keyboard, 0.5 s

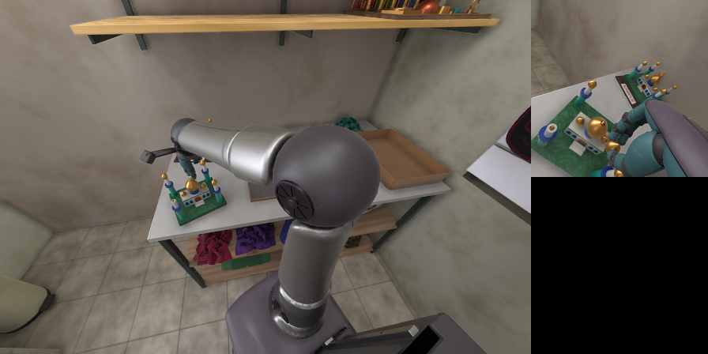R -258 431 449, 0 100 0, -58 0 81, 12, tips 15 32 124, 24 58 126, 6 59 125, -10 43 56, -22 42 51. Base. Camera 1466, 0 71 71, 100 0 0

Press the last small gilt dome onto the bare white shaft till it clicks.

> a56 f42 s39 q2 x12 index 0 -1 0
